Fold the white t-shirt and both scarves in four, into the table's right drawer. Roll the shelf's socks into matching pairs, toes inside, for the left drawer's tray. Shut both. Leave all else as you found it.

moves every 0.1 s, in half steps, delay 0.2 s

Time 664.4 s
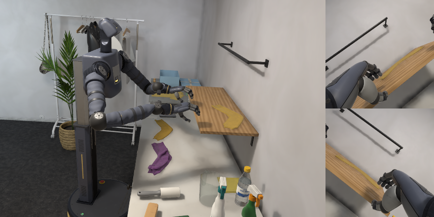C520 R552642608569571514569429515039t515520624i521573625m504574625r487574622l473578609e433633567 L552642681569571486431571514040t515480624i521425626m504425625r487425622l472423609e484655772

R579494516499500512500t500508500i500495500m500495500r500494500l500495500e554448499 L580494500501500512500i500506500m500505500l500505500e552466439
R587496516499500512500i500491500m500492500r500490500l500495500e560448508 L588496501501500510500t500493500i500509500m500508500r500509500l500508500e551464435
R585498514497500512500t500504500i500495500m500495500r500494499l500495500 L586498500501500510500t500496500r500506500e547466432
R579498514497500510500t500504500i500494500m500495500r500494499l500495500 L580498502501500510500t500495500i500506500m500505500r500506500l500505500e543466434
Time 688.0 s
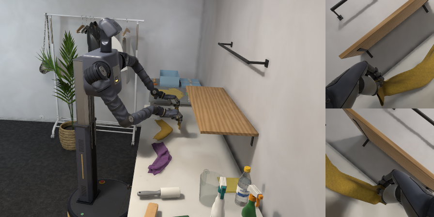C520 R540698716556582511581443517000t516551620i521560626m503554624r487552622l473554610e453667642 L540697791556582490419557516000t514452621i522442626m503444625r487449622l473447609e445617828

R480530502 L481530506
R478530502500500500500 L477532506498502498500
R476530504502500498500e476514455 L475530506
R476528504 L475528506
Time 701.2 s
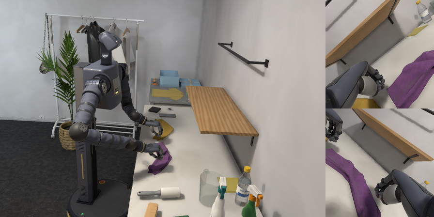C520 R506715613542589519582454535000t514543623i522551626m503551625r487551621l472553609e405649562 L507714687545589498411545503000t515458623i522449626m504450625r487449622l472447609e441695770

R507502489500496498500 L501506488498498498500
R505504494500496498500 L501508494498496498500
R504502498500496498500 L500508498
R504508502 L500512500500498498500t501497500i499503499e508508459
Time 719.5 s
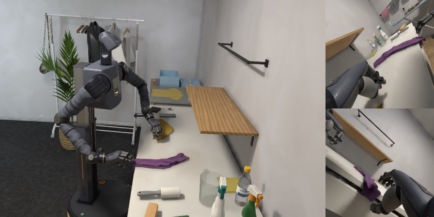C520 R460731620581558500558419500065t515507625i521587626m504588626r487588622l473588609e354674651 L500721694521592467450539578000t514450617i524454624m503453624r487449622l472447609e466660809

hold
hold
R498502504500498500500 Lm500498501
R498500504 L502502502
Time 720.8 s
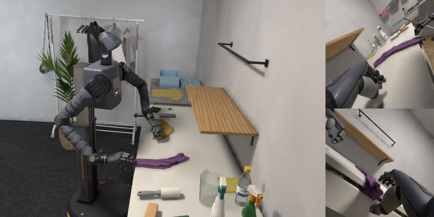C520 R463734621581558500558419501074t515503625i521591626m504591626r487592622l473594608e356676647 L500720694521592468450539578000t514452617i526449626m503453624r487449622l472447609e466660809

R530502503m500501500e514516457 Li501500500
R532502503i500502500r500501500e515514453 Li499500500m500498501
R530502503t501506501i500499500m500498500e516514459 Li499500500
R526502505t501501500i500501500m500499500
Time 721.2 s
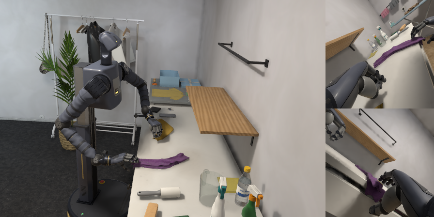C520 R469735621581558500558419501077t514501625i521592626m504593626r487593622l473594607e358679642 L500720694521592467450539578000t515452617i527449626m504453624r487449622l472447609e466660809

R516502504t501509501i499497500m500497500
R508500503t500497499i500502499m500500499r500497500l500498501
R502496504t500504500i500499500m500498500r500494500l500496502 Li500501500
R500492504i500499500m500498500
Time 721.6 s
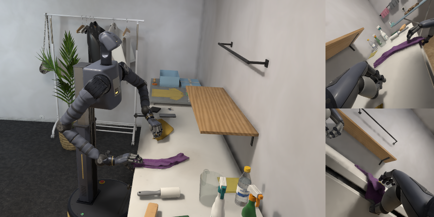C520 R474735621581559500559419501072t515504625i521592626m504591626r487594622l473594607e360681641 L500720694521592467450539578000t515452617i526449626m504453624r487449622l472447609e466660809

R498492504t500506500i500497500r500496500l500496501 L502504502
R496490504t500505500m500498500r500498500 Lt494506502
R494492503t500505500i500498500m500498500r500497500l500498500
R492494503t500506500i500496500m500496500r500496500l499497500
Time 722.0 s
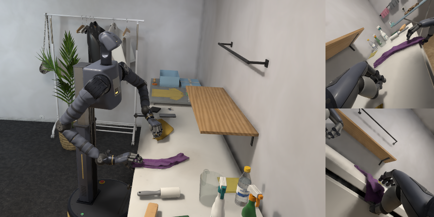C520 R473733621581559500559419501069t515506625i521590626m504589625r487588622l473589609e359680641 L500720694521592467450539578000t515452617i526450626m504454624r487449622l472447609e466660809

R490494503t500507500i500495500m500496500
R490494503t500502500i500497500m500495500r500497500l500497500 Li499500500
R492494501i500496500
R494496501t500501500i500496500m500495500r500497500l500497500
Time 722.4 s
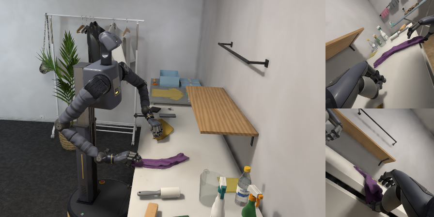C520 R471731621581559500559419501057t515513625i521586626m504585625r487584622l472585609e357678641 L500720694521592467450539578000t515452617i526450626m504454624r487449622l472447609e466660809

R498498504
R500498504t500503500i500496500m500495500r500496500l500496500
R502498504t500503500i500496500m500497500
R502498502t500509498i500495499m500497499r500494500l500495500
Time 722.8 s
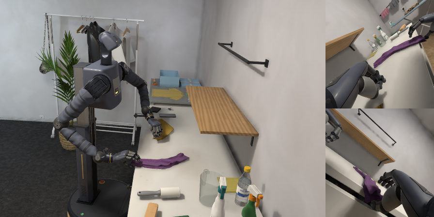C520 R470730621581558500558419501052t515514625i521582626m504580625r487581622l473582609e356677641 L500720694521592467450539578000t515452617i525449626m504454624r487449622l472447609e466660809

R500498504t501523495i500488498m500494498r500494500l500495500
R500498504t500504500i500495500m500496500
Rt500506499i500495500m500497500r500495500l500495500
R502498502t499494502i500500501m500499501r500497500l500497500
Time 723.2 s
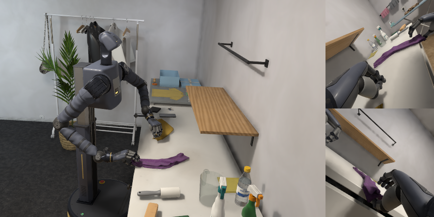C520 R470729621581559500559419501030t516528622i521572625m504574624r487574622l473576609e355677641 L500720694521592467450539578000t515452617i525449626m504454624r487449622l472447609e466660809

Rt500502500i500498500r500495500l500495500
R500500504t501512498i500493499m500497500
R498500504t500500501i500497500m500496500r500498500l500498500
Rt500506499i500496500m500497500r500497500l500497500
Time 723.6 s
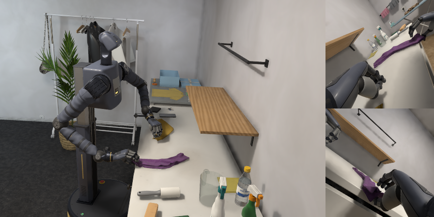C520 R471728621581558500558419501030t515526624i521571625m504573625r487570622l473572609e355677641 L500720694521592467450539578000t515452617i525449626m504454624r487449622l472447609e466660809

R500500502t501515495i500490498m500494499r500496500l500496500
Rt499498500i500498500m500497500r500498500l500498500
Rt500497501m500499500r500496500l500496500
R500502504t500499501i500500501m500499500l500496500
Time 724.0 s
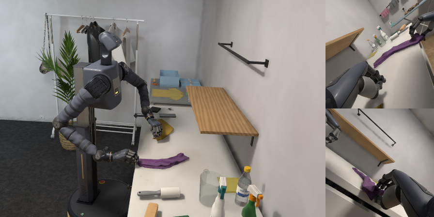C520 R470727621581558500558419501011t516539621i521562624m504567625r487566622l473568609e355676641 L500720694521592467450539578000t515452617i525449626m504454624r487449622l472447609e466660809

Rt501509498i500495499m500498500r500497500
Rt500497501i500499500m500497500r500501500l499500500
R498502504t500499501i500499500m500499500r500497500l500498500
Rt500508497i500494498m500497499l500497500
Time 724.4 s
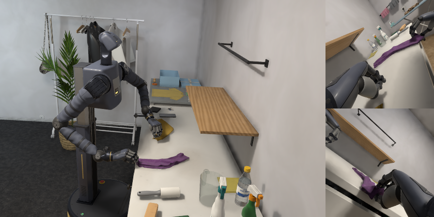C520 R470727621581558500558419501009t516539622i521560624m504565625r487562622l473564609e355676641 L500720694521592467450539578000t515452617i525449626m504454624r487449622l472447609e466660809

Rt502519493i499490497m500495498
Rt502519492i499490496m500495498r500498500
Rt502518492i499489496m500495498r500498500l500499500
R498504504t503521490i500486495m500495499l500499500
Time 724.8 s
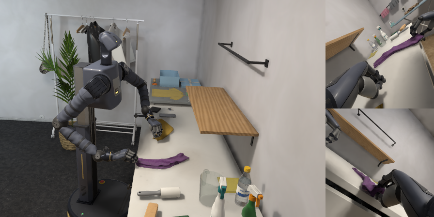C520 R470727621581558500558419501002t516542621i521558624m504561623r487560622l473561609e355676641 L500720694521592467450539578000t515452617i525449626m504454624r487449622l472447609e466660809

Rt505526486i500482493m500494498 Li501500500
R498506502t505526485i499480492m501494498r500498500l500498500
R498506502t505526485i498479491m501493498r500497500l500497500
R498506504
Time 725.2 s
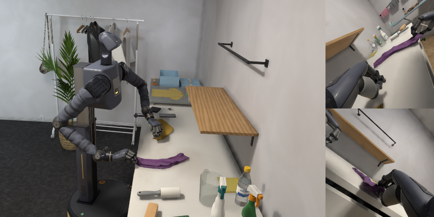C520 R470728621581558500558419501000t515547620i522559625m504558623r487558622l473560609e354676641 L500720694521592467450539578000t515452617i526449626m504454624r487449622l472447609e466660809

Ri500478491l500498500 Li499500500
Rm500492497r500498500l500498500
hold
Rt506527484i499477490m500492497
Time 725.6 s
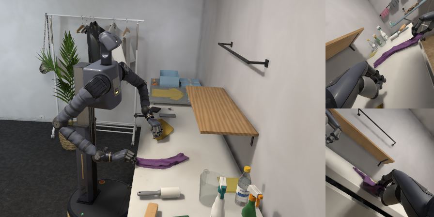C520 R469728621581558500558419501000t514547620i521559625m504558624r487555622l473557609e355676641 L500720694521592467450539578000t515452617i525449626m504454624r487449622l472447609e466660809

R500504502
Rm501492497r500499500l500499500
Li500501500
Ri501476490
Rm500491496
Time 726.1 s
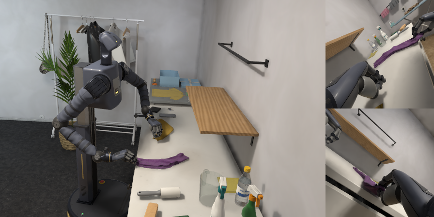C520 R469729621581558500558419501000t513547620i519559625m504558624r487554622l473555609e355676641 L500720694521592467450539578000t515452617i526449626m504454624r487449622l472447609e466660809

R500502504r500499499
Rt507528483
Ri500476489m501491496l500499500
Rr500499500
R500500504500500502500
R504494502501500514500m501490496
R506486503499500526500
R506482505499500532500
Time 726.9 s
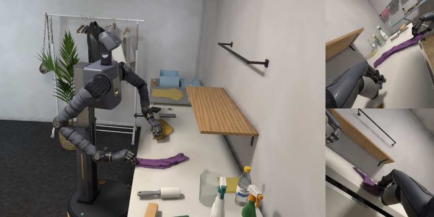C520 R469728621580560500560420500000t513547620i521558626m504558624r487553622l473554609e353675640 L500720694521592467450539578000t515452617i526449626m504454624r487449622l472447609e466660809

R506482505499500534500t507528483
R508482503499500534500
R510486503499500532500 Li499501499
R510490503499500532500
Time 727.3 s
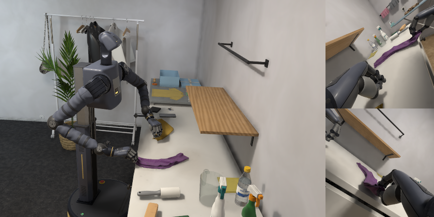C520 R470725621564577500577436501000t513547620i521558626m504558624r487553622l473554609e350670626 L500720694521592467450539578000t515452617i526449626m504454624r487449622l472447609e466660809

R510492503499500534500
R512494505499502534500 Li499501500
R512496505499502532500 Lt494516504i500499501m500496502
R512498503499500534500 Lt494514504
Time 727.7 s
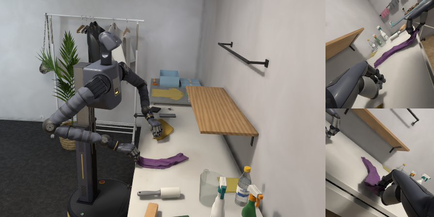C520 R471722621543590500590457501000t513547620i521558626m504558624r487553622l473554609e355668606 L500720694521592467450539578000t515452617i525449625m504453624r487449622l472447609e466660809

R514500503499500534500
R516500504499500534500 Lt496507501i499501500
R514500503499500534500 Lt500503501i498501500
R514502503499500534500 Lt502501501
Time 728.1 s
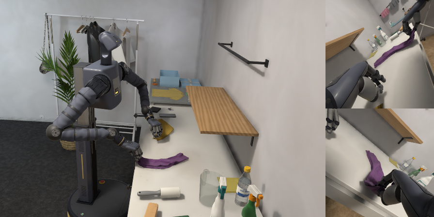C520 R473722621520598500598480500000t513548620i521558626m504558624r487553622l473554609e370669589 L500720694521592467450539578001t509465621i525448626m504450625r487449622l472447609e466660809

R514504505499500534500 Lt504497499i498505498m500502498
R516504504499500534500 Lt505479492i497513494m501507496
R516504504499500534500 Lt507465483i497520490m501511494
R516504504499500534500 Lt506466481i498517490m501510494
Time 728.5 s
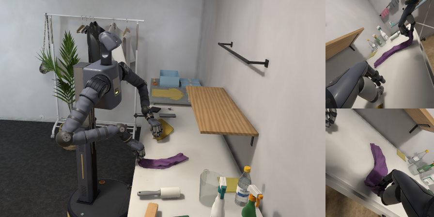C520 R475721621496600500600504501000t513548620i521558626m504558625r487553622l473554609e387672582 L500720694521592467450539578000t511465621i522454624m504451624r487449622l472447609e466660809

R516506506499500534500i498476489 Lt506476488i499510494m501508496
R516508506501500534500 Lt505484493i501506497m502506497
R516510506501500534500 Lt504492497i502501500m500505498
R516510504499500534500 Lt503500500i504497502m501502499
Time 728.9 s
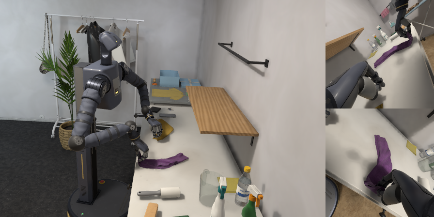C520 R477722621471596499596529500000t513548620i522558626m504558625r487553622l473554609e403677582 L500720694521592468450539578000t510456618i519460621m503450625r487449622l472447609e466660809

R516510504499500534500r500499500 Lt503508502i505493503m501500500
R516512504499500534500 Lt501510502i502492503
R516514506499500532500
R514514505501500532500 Lt501498500i500501500m500502499
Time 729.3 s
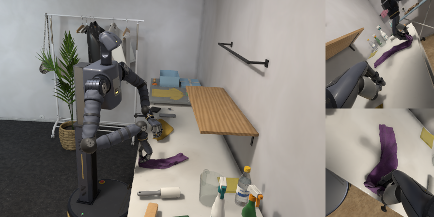C520 R480723621448586499586552500000t513548620i523557626m504558625r487552622l473554609e418680586 L500720694521592468450539578000t511459619i523455624m504450625r487449622l472447609e466660809

R514516503501500532500 Lt504478492i498512495m500507497
R514518503499500532500e543486494 Lt507464482i497520489m501511494
R512518505499500530500e541478488 Lt506467481m501510494
R508510503498500520500e519480486 Lt504478488i497509495m501509495
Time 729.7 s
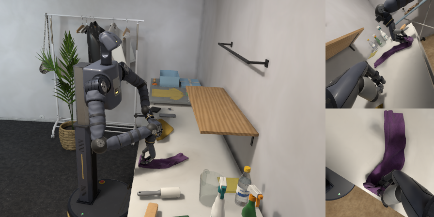C520 R482725621429571500571571501000t513548620i523557626m504558625r487552622l473554609e431680590 L500720694521592467450539578000t513457619i524457623m504451625r487449622l472447609e466660809

Lt503487492i500507496m500509495
L500504502t503495497i503502500m499507497
Lt503502500i505498501m501504498
Lt502510503i505493503m501501499
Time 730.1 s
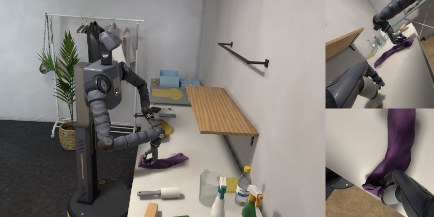C520 R483726621421562499562579500000t513548620i523557625m504558625r487552622l473554609e435679590 L500720694521592467450539578000t509454618i518458622m503449626r487449622l472447609e466660809

R502504502 Lt501512503i502492503m501501500
R502502502500500496500t506525486i496479491
R502498502501500486500t504512495i497487495m500494498r500502500l499502500e470478457 Lt501498500i500501500m500502499
R502496502500500480500t502494503i496498499m500498500r500506500l499505500 Lt504478492i498513495m500507496
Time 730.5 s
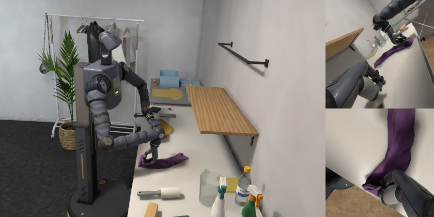C520 R483726621422562499562578500000t513548620i523557625m504558625r487552622l473554609e435679590 L500720694521592467450539578000t511463620i523451625m504450625r487449622l472447609e466660809

R502496502500500478500t501487504i495504500m500500501l500506500e458476456 Lt506463481i497521489m501511493
R502498504500500478500t503483505i497505500m500501500r500506500l500506500 Lt506468481m501510494
R504496504500500478500t504485503i498504500 Lt504479488i497510494m502509495
R504498504502500478500t501492501i499504500m500503499r500504500l500504500 Lt503489494i500509496m502508496
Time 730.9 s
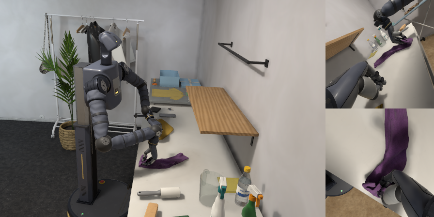C520 R483726621432573499573568500001t514541623i521557625m504558626r487557622l472559609e430676585 L500720694521592467450539578000t513453618i522457623m503451625r487449622l472447609e466660809

R504500502502500478500t500498500i500502500m500502500 Lt503497498i503502500m499508496
R504500502500500478500t499499499i501503500m500504500r500504500l500504500 Lt503504501i505498501m499506497
R506500505500500476500 Lt502511503i506494503m499503499
R506502503501500474500t500497500i501504500m500504500r500504500l500504500 Lt501513503i503492503m500502499
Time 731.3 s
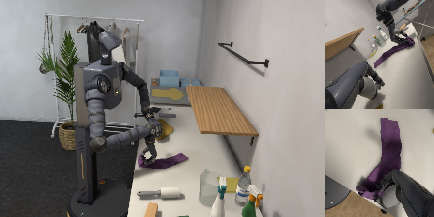C520 R485725621445584500584555500015t515531625i520561625m504561625r487561622l473564609e424675582 L500720694521592467450539578000t510453617i520457623m504448626r487449622l472447609e466660809

R506502503501500474500i500503500
R506502505500500476500t500496500i500504500m500504500r500504500l500504500 Lt501499500i499501500m500502499
R508504505500500476500t500497500 Lt504478492i497513495m501507497
R506506505500500476500t500496500i500504500m500504500r500504500l500504500 Lt507464482i496521489m501511494
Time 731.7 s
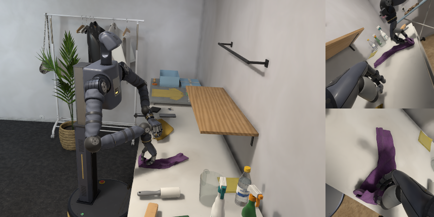C520 R487725621462593500593538500021t515529624i521565625m504565625r487565622l473568609e416674580 L500720694521592467450539578001t511465620i524450626m504450625r487449622l472447609e466660809

R504506502501500474500 Lt506468482i496518490m501510494
R504506504501500474500t500496500i500503500m500503500r500504500l500503500 Lt500509505i499491503m499499500
R502506504501500474500i500502500 Lt501509505i503490504
R500506504500500476500t500497500i500503500m500503500l500502500 Lt501508504m501500500
